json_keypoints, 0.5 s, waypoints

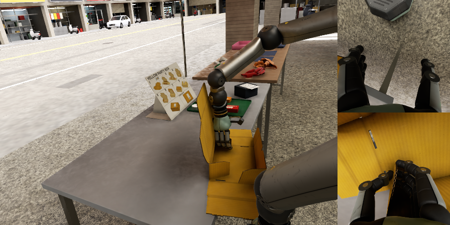R 545 -118 26, -15 -1 -99, -1 100 -1, 0, tips 0 -7 140, 23 14 147, 0 8 144, -23 2 142. L 321 334 -19, 6 -23 -97, -24 94 -24, 126, tips 0 75 145, 23 -74 146, 0 -74 147, -23 -74 146. Base. Camera 297 830 614, 45 -80 -39, -89 -45 -9
{"right": {"points": [563.2, -117.1, 144.5, 545.5, -128.0, 25.9, 545.2, -108.0, 25.7], "thumb": [0.0, -7.3, 140.1], "index": [23.0, 13.8, 147.0], "middle": [0.0, 7.7, 144.3], "ring": [-23.0, 1.8, 141.9]}, "left": {"points": [313.6, 361.7, 97.2, 303.5, 402.8, -36.7, 338.0, 265.2, -1.9], "thumb": [0.0, 75.5, 145.1], "index": [23.0, -73.9, 146.4], "middle": [0.0, -73.9, 146.7], "ring": [-23.0, -74.2, 146.4]}, "base": [0.0, 0.0, 0.000]}

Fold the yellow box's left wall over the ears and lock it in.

{"right": {"points": [560.8, -115.6, 132.0, 541.9, -126.8, 13.6, 541.5, -106.8, 13.5], "thumb": [0.0, 14.5, 128.2], "index": [23.0, -5.1, 139.1], "middle": [0.0, -5.7, 138.2], "ring": [-23.0, -4.7, 139.1]}, "left": {"points": [307.4, 322.7, 130.1, 293.2, 359.5, -4.8, 346.0, 228.6, 33.1], "thumb": [0.0, 73.5, 146.1], "index": [23.0, -71.9, 147.4], "middle": [0.0, -72.9, 147.7], "ring": [-23.0, -72.2, 146.7]}}
